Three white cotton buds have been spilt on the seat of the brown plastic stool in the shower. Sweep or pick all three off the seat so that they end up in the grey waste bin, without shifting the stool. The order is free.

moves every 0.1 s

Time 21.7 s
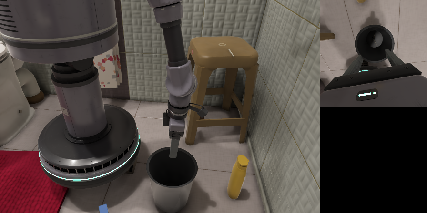C535 R513645395494600503496503400082e493502406

hold
hold
R505489507501496500460
R511476514502492500460
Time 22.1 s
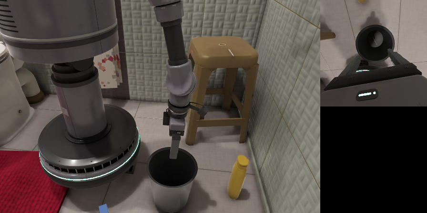C535 R514643396494600503499503400098e495499406

R516468521503488500460
R520463527503485499500
R522462531504484499460
R524465533505484499461
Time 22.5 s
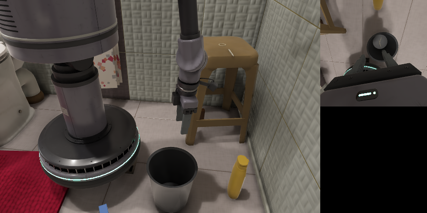C535 R523627407495600505520506402058e505482411

R526468535505484499500
R527469537505484498500
R528471538506484497500
R528473539506484497500
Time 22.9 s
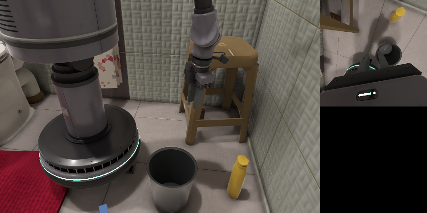C535 R534613423496599511543511411030e512470421

R529475540506484497500
R529475540505484497500
R530475540505484496500
R529476541506484495500
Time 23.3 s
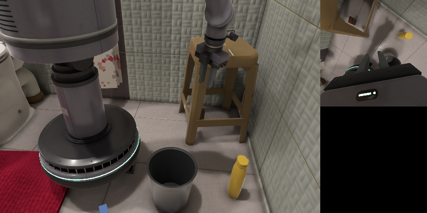C535 R547602440498599516564514425030e514463432

R529476541506485495500
R529476541505485495500
R529476541505484495500
R528476542505484495500
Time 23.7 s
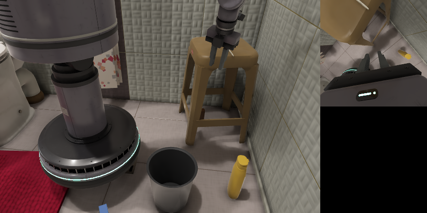C535 R560592458500597523581513443030e515459441

R528477542505485494500
R528478542504485494500
R529480543504485494500
R528481543504485493500
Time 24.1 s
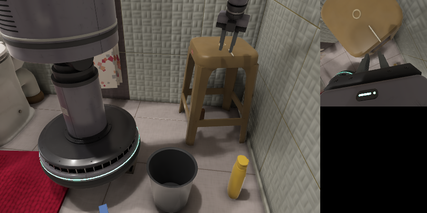C535 R572582477503596528593508464030e514461450

R526483541504486493500
R524486536504488494500
R517490526503492496500
R510494516502495497500
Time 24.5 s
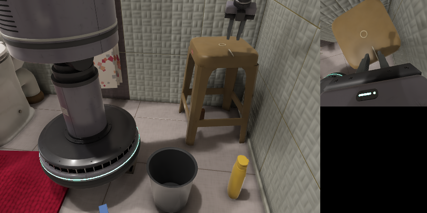C535 R582575492504594532598502482030e512470456

R506498507
hold
hold
R500500500
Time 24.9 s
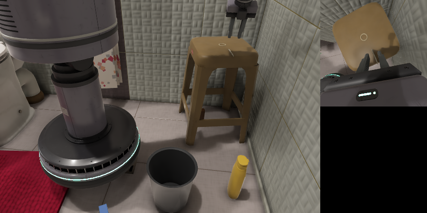C535 R583575494505594533599500484030e511472456

hold
hold
R501502500
R501509500e500510500
